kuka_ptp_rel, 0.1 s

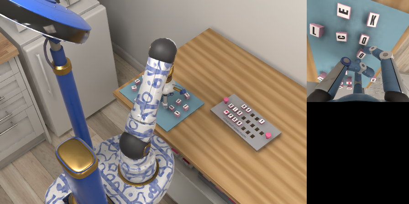R joints -15 35 21 115 -22 34 -113, 409 222 38, 0 -1 -100, -96 27 0, 36, tips 0 29 102, 21 12 147, -21 12 147. Torso joints 581. Base. Camera -415 -717 1513, 40 50 -76, 75 -66 -5

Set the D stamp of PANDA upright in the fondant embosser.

GRIP(34.5)
SET_index({index_x -3.1, index_y -1.5, index_z 0.0})
SET_middle({middle_x 2.5, middle_y -1.6, middle_z 0.0})
